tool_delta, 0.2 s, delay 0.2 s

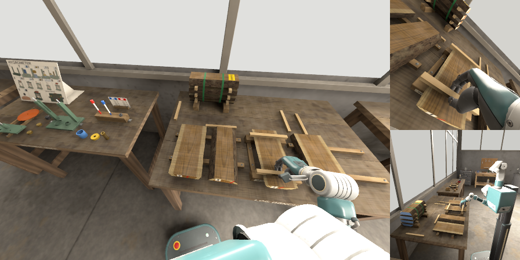R 373 562 227, 1 100 4, 10 -4 99, 13, tips 15 32 124, 23 60 125, 6 60 124, -10 43 56, -22 42 51. Base. Head -15 50. Camera 649, 0 77 64, 100 0 0

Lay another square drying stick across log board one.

R499502506500500498506t500497500i500504500m500504500r500500500l500500500 B500500500 E500500
